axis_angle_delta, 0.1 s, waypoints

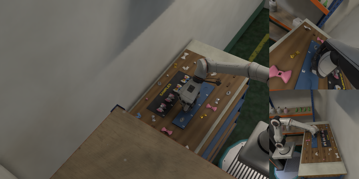R 543 147 861, 1 8 -100, 10 99 8, 0, tips 24 54 153, 26 78 156, 10 64 89, -14 60 80, -31 59 73. Base. Camera 72 996 2332, 45 -42 -79, -78 -62 -12

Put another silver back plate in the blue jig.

position: 0.0 0.0 0.0; rotation: -1.00 -0.05 -0.03 0.8; gripper: 0.3; thumb: 0.0 -0.7 0.0; index: -0.1 0.7 0.0; middle: 0.0 -0.1 0.6; ring: 0.0 0.0 0.4; little: 0.0 -0.1 0.2
base: 0.0 -0.1 0.0
